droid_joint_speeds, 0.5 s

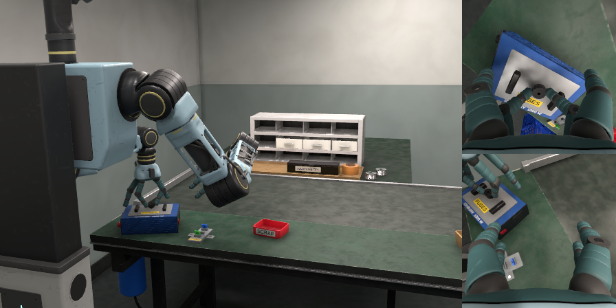R joints 19 25 -12 88 64 -75 34, 545 -163 132, 30 64 -71, 91 -42 0, 112, tips 19 -66 131, 19 66 131, -19 67 131, -19 -66 131. L joints 28 -11 -24 74 2 -103 166, 491 38 81, 0 0 -100, 77 -64 0, 112, tips 19 75 127, 19 -75 127, -19 -18 130, -19 18 130. Torso joints 742. Base. Camera -917 -730 591, 92 31 -22, 31 -95 -2

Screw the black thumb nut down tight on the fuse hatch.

[0.00, 0.00, 0.00, 0.00, 0.00, 0.00, 0.00, 0.00, 0.000, 0.000, 0.000, 0.000, 0.000, 0.000, 0.000, 0.000, 0.000, 0.000, 0.000, 0.000, 0.13, 0.11, -0.20, -0.11, 0.25, 0.05, -0.93, 0.00, 0.000, 0.000, 0.000, 0.000, 0.000, 0.000, 0.000, 0.000, 0.000, 0.000, 0.000, 0.000, 0.000, 0.000, 0.000, 0.000]
